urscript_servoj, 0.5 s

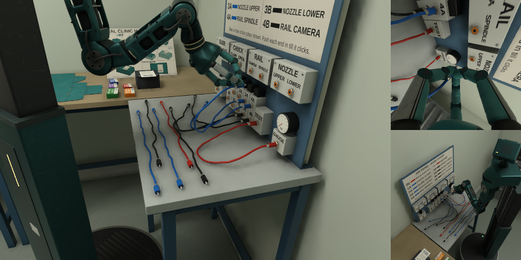R joints 62 4 122 17 -106 22, 321 -377 227, 42 -72 -55, -11 -64 76, 0, tips 0 -11 150, 0 0 145, -10 6 151. Torso joints 840. Base. Camera -360 -697 444, 73 50 -46, 57 -82 2
servoj([1.0803, 0.0611, 2.1242, 0.2943, -1.8482, 0.3821])
rq_move(255)
set_thumb([0.000, -0.011, 0.150])
set_index([0.000, 0.000, 0.145])
set_middle([-0.010, 0.006, 0.151])
set_torso([0.840])
set_base([0.000, 0.000, 0.0000])

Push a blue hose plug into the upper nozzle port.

servoj([1.0561, 0.2395, 1.9076, 0.2377, -1.7856, 0.4426])
rq_move(201)
set_thumb([0.000, 0.014, 0.133])
set_index([-0.023, -0.013, 0.122])
set_middle([0.026, -0.015, 0.117])
set_base([0.000, 0.000, 0.0001])
